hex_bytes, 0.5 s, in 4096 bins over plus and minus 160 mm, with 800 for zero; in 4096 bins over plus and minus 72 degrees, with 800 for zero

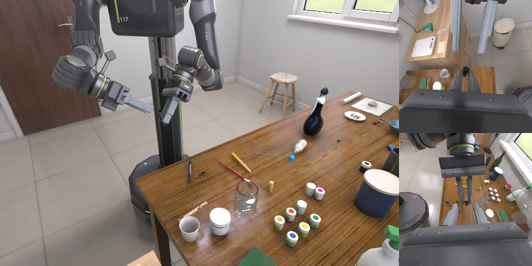R -157 318 627, 78 58 23, 51 -37 -78, 36. L -105 361 639, -38 72 -58, -51 36 78, 13. Camera 626, 0 54 84, 100 0 0

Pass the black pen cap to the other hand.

7FF817953800800800ACA800800800800800800FFF
